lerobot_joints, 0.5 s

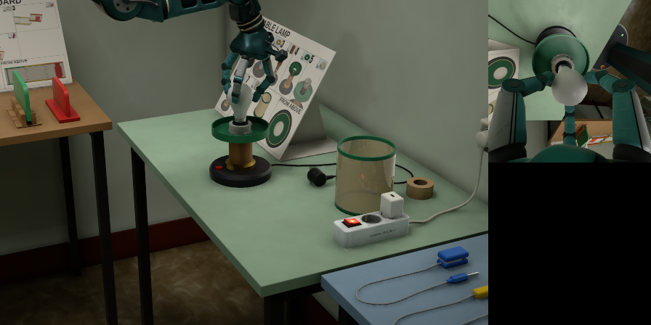R joints -2 45 50 -6 -69 -167, 624 15 1006, -23 4 -97, -96 17 24, 57, tips 0 -37 153, 32 18 153, -31 18 153. Torso joints 840. Base. Camera -141 -1592 1605, 40 83 -40, 90 -43 0
{"j1.pos": -1.9, "j2.pos": 45.3, "j3.pos": 49.7, "j4.pos": -5.7, "j5.pos": -69.3, "j6.pos": -167.1, "grip.pos": 38, "thumb_x.pos": 0.0, "thumb_y.pos": -36.6, "thumb_z.pos": 152.8, "index_x.pos": 31.8, "index_y.pos": 18.4, "index_z.pos": 152.7, "middle_x.pos": -31.5, "middle_y.pos": 18.2, "middle_z.pos": 153.0, "t1.pos": 839.6, "forward.pos": 0.0, "left.pos": 0.0, "turn_left.pos": 0.0}

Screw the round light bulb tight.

{"j1.pos": -2.4, "j2.pos": 46.0, "j3.pos": 47.8, "j4.pos": -16.8, "j5.pos": -73.7, "j6.pos": -139.6, "grip.pos": 26, "thumb_x.pos": 0.0, "thumb_y.pos": -23.6, "thumb_z.pos": 148.5, "index_x.pos": 15.9, "index_y.pos": 9.8, "index_z.pos": 147.3, "middle_x.pos": -15.6, "middle_y.pos": 8.7, "middle_z.pos": 146.8, "t1.pos": 839.5, "forward.pos": 0.0, "left.pos": 0.0, "turn_left.pos": 0.0}
